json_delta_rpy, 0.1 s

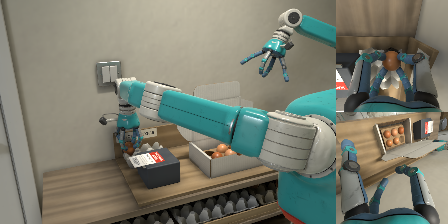R 490 -130 1169, 6 49 -87, 91 33 25, 126, tips 0 -90 114, 20 0 123, 0 92 112, -20 0 123. L 640 362 941, 4 1 -100, 79 61 4, 34, tips 0 25 122, 25 0 122, 0 -22 121, -22 0 121. Camera -304 722 1387, 83 -46 -31, -49 -87 -3

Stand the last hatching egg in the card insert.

{"left": {"position": {"x": -6.5, "y": -3.1, "z": 12.6}, "grip": 0.15}}
